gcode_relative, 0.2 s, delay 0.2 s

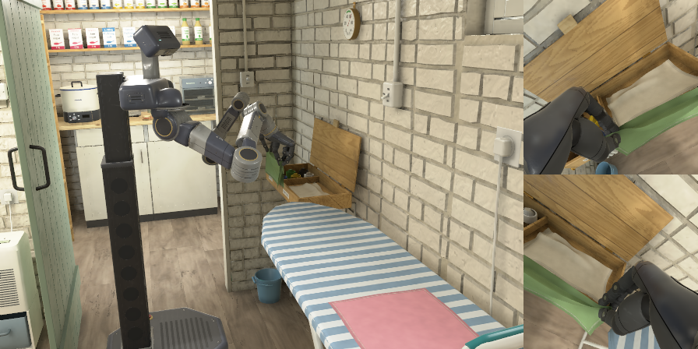R 506 -90 182, 0 8 -100, 100 0 0, 0, tips 17 32 124, 24 44 123, 5 42 123, -10 43 56, -22 42 51. L 503 107 194, 0 -10 -99, -100 0 0, 0, tips 14 -33 123, 18 -46 124, 6 -49 122, -10 -43 56, -22 -42 51. Base. Camera -2 -1910 651, 22 94 -26, 97 -23 -3

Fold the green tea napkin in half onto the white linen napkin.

T1 G91 G1 X-0.3 Y-1.3 Z0.0
T2 G91 G1 X-0.3 Y-1.3 Z0.3
M100 (base) 0.1 -0.4 0.0
